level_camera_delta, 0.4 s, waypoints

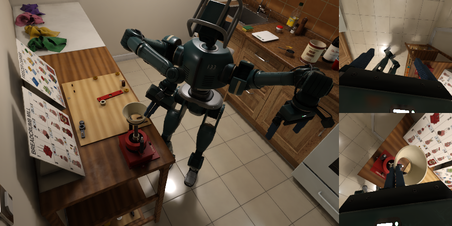R -22 685 670, -48 85 -23, -88 -45 18, 4. L 454 557 502, 0 100 0, -95 0 -32, 110. Base. Camera 989, 7 71 71, 99 -10 0

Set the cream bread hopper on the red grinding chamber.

R501577500500499500496 L500500501
